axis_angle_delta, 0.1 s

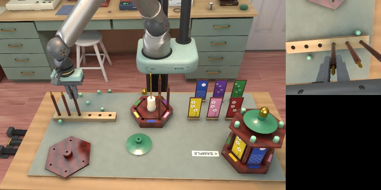R 459 -336 148, 0 0 -100, 0 -100 0, 11. Camera 1188 8 820, -74 -6 -67, -5 100 -4

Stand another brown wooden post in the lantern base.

position: -0.1 0.4 1.6; gripper: 0.0
